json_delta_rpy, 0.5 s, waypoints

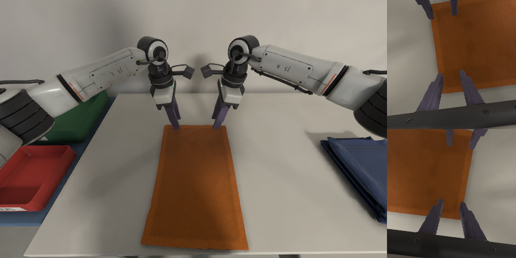R 579 -84 889, 5 16 -99, 100 0 5, 40. L 579 64 886, 5 -16 -99, -100 0 -5, 39. Base. Head 0 46. Camera 151 0 1285, 70 0 -72, 0 -100 0

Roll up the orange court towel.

{"right": {"position": {"x": 26.5, "y": 11.8, "z": -34.9}, "rotation": {"roll": -1.0, "pitch": 6.3, "yaw": 0.2}}, "left": {"position": {"x": 27.0, "y": -5.1, "z": -31.4}, "rotation": {"roll": 0.8, "pitch": 6.5, "yaw": 0.4}}, "base": {"forward": -0.1, "left": 0.0, "turn_left": 0.0}, "head": {"pan": 0.0, "tilt": 0.1}}
